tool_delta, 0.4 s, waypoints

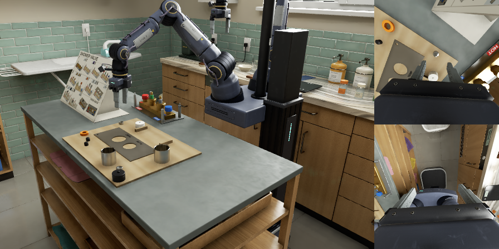R 188 196 1863, 0 100 0, 76 0 65, 110. L -288 452 1336, -4 100 2, 37 -1 93, 53. Base. Camera 563, 0 38 92, 100 -1 0

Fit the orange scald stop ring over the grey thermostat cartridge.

R500500500 L540422513504503447497 B500500500
